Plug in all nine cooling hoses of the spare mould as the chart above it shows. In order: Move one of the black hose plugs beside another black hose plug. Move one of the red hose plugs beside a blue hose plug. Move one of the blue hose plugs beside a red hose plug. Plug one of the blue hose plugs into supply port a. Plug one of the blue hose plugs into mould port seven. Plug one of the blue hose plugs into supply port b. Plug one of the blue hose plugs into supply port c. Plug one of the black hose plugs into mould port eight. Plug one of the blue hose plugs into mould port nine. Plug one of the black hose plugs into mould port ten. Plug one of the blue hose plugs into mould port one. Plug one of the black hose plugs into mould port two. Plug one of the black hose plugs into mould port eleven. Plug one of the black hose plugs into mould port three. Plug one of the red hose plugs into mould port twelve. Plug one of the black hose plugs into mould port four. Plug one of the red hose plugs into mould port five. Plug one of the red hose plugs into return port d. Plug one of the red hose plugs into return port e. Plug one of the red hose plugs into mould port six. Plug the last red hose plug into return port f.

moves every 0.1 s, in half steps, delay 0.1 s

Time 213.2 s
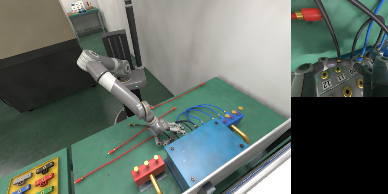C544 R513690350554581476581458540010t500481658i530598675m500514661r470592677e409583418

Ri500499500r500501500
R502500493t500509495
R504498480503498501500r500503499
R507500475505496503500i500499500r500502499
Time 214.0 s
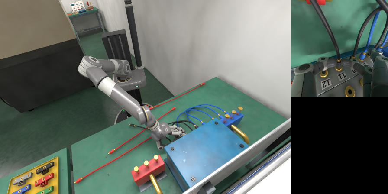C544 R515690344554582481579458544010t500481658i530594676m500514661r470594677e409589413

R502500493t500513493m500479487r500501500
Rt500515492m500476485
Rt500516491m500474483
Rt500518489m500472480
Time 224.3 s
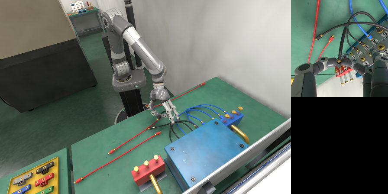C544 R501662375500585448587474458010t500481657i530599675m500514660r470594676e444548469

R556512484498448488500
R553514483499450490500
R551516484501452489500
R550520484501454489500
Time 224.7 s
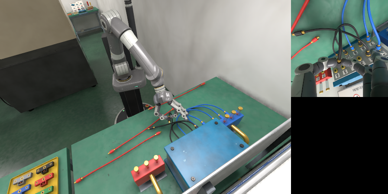C544 R515665372526583451595468496010t500481657i530599675m500514660r470594676e442549464

R549520482500456487500e451534413
R550520480503456489500e443548400
R550520474503458489500e440564389
R544518467503466491500e451568398
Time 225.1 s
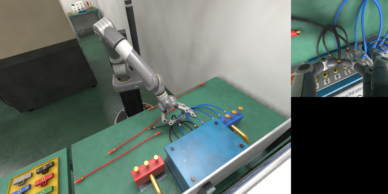C544 R527669368546581465588462528010t500481657i530599675m500514660r470594676e433557446

R532516463504480492500
R522512470
R512506484501498497500
R505500494i500499500m500474484
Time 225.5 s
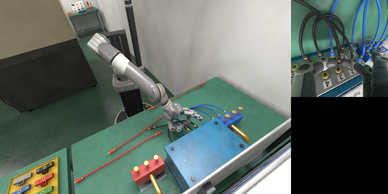C544 R535672361555580475580458542010t500481657i530599675m500514660r470594676e427568429

Rt500513492i500497501m500479488r500497501
Rt500510494i500495502m500484492r500494502
Rt500508495i500495502m500488494r500496501
Rr500501500
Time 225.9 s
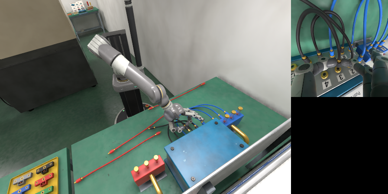C544 R535673361555580475580458542010t500481657i530596676m500514660r470592677e427569428

R500500494
R505496482505500503500i500500499r500503499
R509498474508498504500
R510502478i500502499r500501499
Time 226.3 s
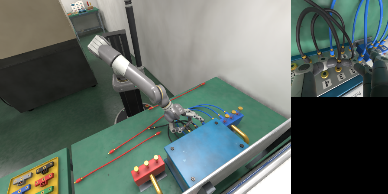C544 R535672360555580476580458542011t500481657i530593677m500515660r470593677e427570427

R507504483500494500500
R505500488498490501500r500501500
R501500489500490500500t500509495m500486492r500501500
R501500491t500511494m500483490
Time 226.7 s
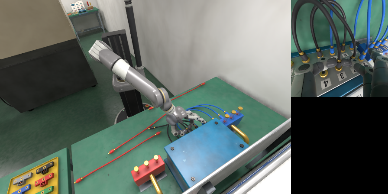C544 R537673355554581480579458545011t500481657i530595676m500515660r470594676e428575422

Rt500512493m500480489
Rt500514492m500478487
Rt500516490m500475484
R503500495500498500500t500517489m500473482
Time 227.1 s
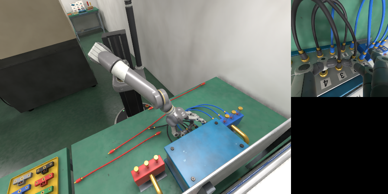C544 R537673354555581482578458547010t500481657i530595676m500515660r470594676e427576421

R504500492503492501500t500518489m500472482
R507500489503490501500
R510500484500494500500
R513500481
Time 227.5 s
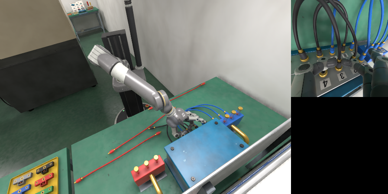C544 R537673354555582486576458550010t500481657i530595676m500515660r470594676e426578419

R516500478t500518490m500471480
R516500476
hold
R509498482
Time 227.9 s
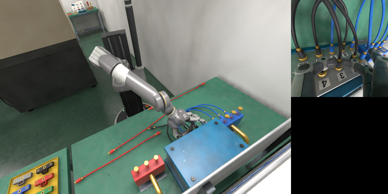C544 R538673353555582486576458549010t500481657i530595676m500515659r470594676e427580418

hold
hold
R504500492
R500500500t500514493m500477487
R500502500t500505497m500491496
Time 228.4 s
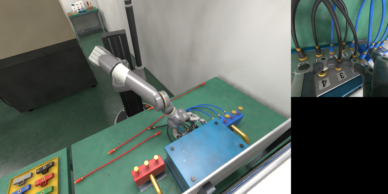C544 R538673353555582485576458550010t500481657i530595676m500514659r470594676e427579418

Rt500499500m500500501
R499502498t500498500m500502500
Rt500496500m500502500
Rm500502499
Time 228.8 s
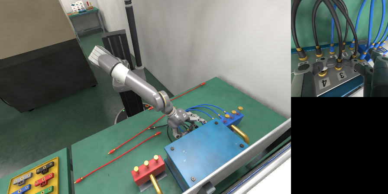C544 R538673353555582485576458550014t500480657i530595676m500517660r470594676e427579418

hold
Rt500500499
R498496501t500497500i500505497m500505500r500506497
R489480504i500516492m500506500r500516491
R473464508500498500500t500497501i500517491r500520489
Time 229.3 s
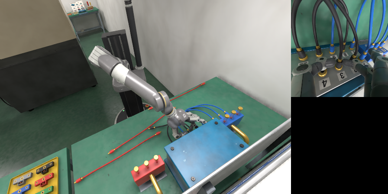C544 R538673353555582486576458550018t500477657i530595676m500519659r470594676e426579418

R460458513499488503500i500520488r500520488
R454462513495476506500i500515489m500500501r500514490
R451474511492468509500i500511491r500509492
R452486513492460509500i500506495r500506495
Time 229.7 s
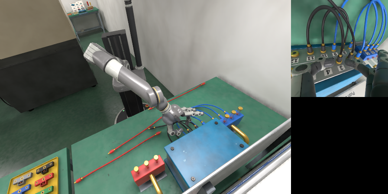C544 R532665355555583488573460555026t500475657i530616665m500524660r470617664e419576422

R452492515490456509500i500503497
R452496513488454508500
R453498517488452508500
R450500516487452506500
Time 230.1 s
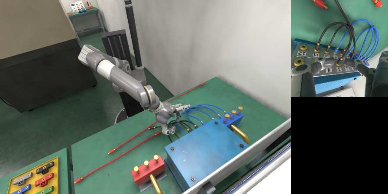C544 R521662358552586497554470578026t500474658i530623658m500524660r470625657e411578422

R450504516487452504500i500503497
R450512516489452504500i500503497
R452526515488452502500i500503497
R452544515485452500500i500503497
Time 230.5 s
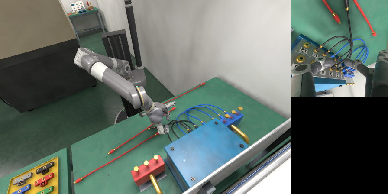C544 R510663362548588506523481595026t500474658i530619662m500524660r470624657e403581421

R450562516485452500500i500503497
R452572515487454500500i500503497
R462566512489464499500
R472556511493474498500i500505496e470540486
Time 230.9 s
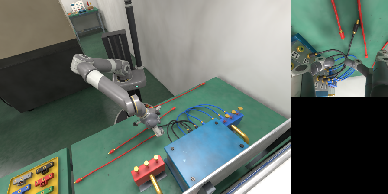C544 R497676366543589514482493598026t500474658i530616664m500524660r470624657e395588419

R478550509495478497500e457568478
R481542506495482497500e452588475
R484532503496486499500i500505496e459586482
R490518503i500504496e473564488
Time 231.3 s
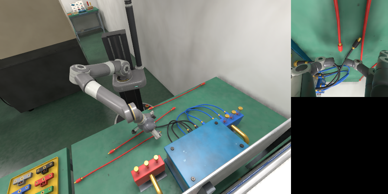C544 R492687368543589518464499593026t500474658i530620661m500524660r470624657e386603415

R496510501500498500500e486536494
R500504500500498500500i500504496e494520495
Ri500503497e497514497
hold
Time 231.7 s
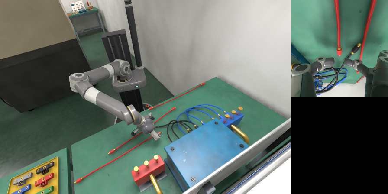C544 R490690368542589518460500592026t500474658i530620661m500524660r470624657e382613413

hold
R501522496i500503497
R502544493
R502546493i500503497
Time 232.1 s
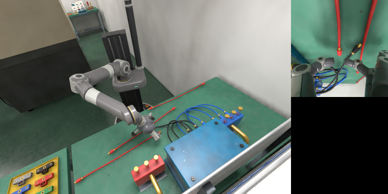C544 R491692368542589518460500592026t500474658i530619662m500524660r470624657e382614412

R501536496i500503497
R503530495i500503497e502522493
R504530492i500504496e504522492
R503526495t500504500i500505495m500495499e499516496
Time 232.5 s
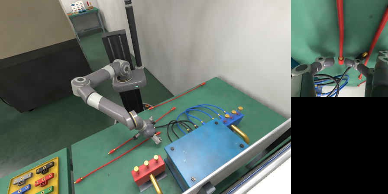C544 R491699367542589519460499592026t500474658i530619662m500524660r470624657e384619410

Rt500505500i500503498
Rm500495500
Rt500504500m500495500
Rm500495500
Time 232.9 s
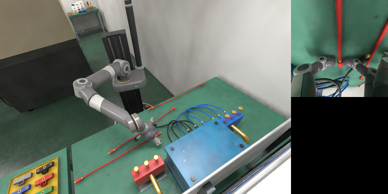C544 R492702366540589521461496592018t500478657i530626656m500519660r470624657e386620408

Rt500503500m500495500
Rt500498500m500499500
Rt500505497i500495505m500490494r500498501
Rt500511493i500493507m500480487r500495504
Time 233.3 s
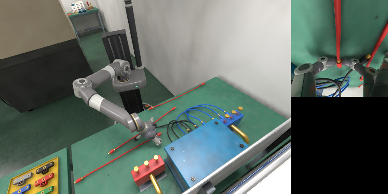C544 R492702366540589520461497592013t500480657i530628654m500516660r470624657e385620409

Rt500517490m500474482r500493506
Rt500516491i500490509r500492506
Rt500517491i500489509m500473482r500492506
Rt500517491i500489509m500472482r500492506
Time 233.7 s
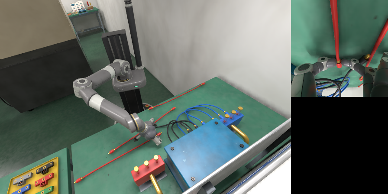C544 R491702366540589521461496592010t500481656i530626656m500514659r470618663e386620408

Rt500517490i500488510m500472481r500492505
Rt500517490i500487510r500492505
R501506497i500487510r500492505
R501484497r500492505
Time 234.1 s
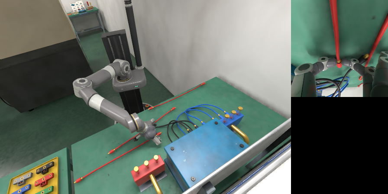C544 R491702367539589522460495592010t500481657i530623658m500514660r470607670e386620408

R502458499490504495500i500487510r500493504
R498436507494516495500i500491506r500496502
R490416516501526497500t500516491i500499501m500473481e469456533
R486402523507534502500t500513493i500502499m500478485r500498501e469444541
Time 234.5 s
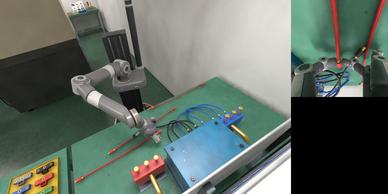C544 R491693367541589518465497594010t500481657i530605672m500514660r470599675e383614411

R488400527509542503500t500515492m500475483r500498501e473436546
R489410525511548503500t500516491m500473481e477438547
R490424520513550502500t500517490i500501499m500471480e480446544
R492444515515548500500t500518490m500470479
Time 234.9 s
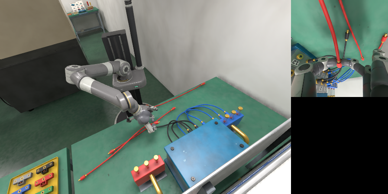C544 R489674371544589511492492599010t500481657i530607671m500514660r470598676e377601421

R495460512515548500500i500501499
R497478505514550498500
R498492501514550498500
R502502493513548496500
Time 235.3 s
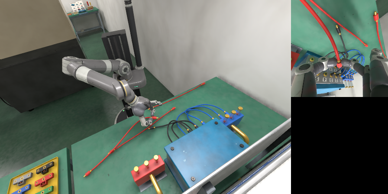C544 R487663374546589501535481592010t500481658i530603674m500514661r470597676e374592430

R508512485513548494500
R512522473512550492500
R519530460510550493500e517496488
R526544443510550491500e531500473
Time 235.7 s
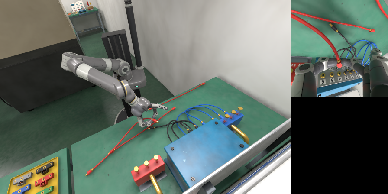C544 R489665371549587492566470569010t500482658i530603674m500514661r470597676e375587432

R533554431508548491500e544502465
R535558430506542492500e549506462
R532556435504536492500
R527554445500524494500
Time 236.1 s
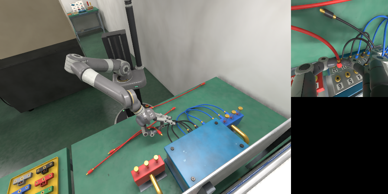C544 R496676356549585481583461539009t500482658i530603674m500514661r470597676e384589424

R520550458499512496500
R513542469
R509534476498502501500
R507520487
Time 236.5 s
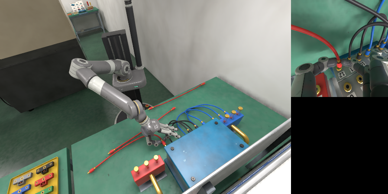C544 R500687346549584476586458528009t500482658i530603674m500514661r470597676e392593417

R503508495
Rt500517490m500472479r500499500
Rt500514493i500503498m500476484r500497501
Rt500510495i500502499m500481488r500496502
